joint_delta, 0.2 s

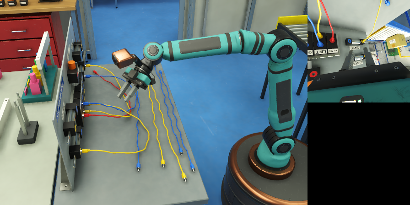R joints -12 10 86 48 49 -64, 853 290 1075, 47 67 -58, -82 58 -1, 30. Camera 617 1256 1803, 9 -79 -61, -99 -11 0

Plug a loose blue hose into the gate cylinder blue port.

R474508488535573435500
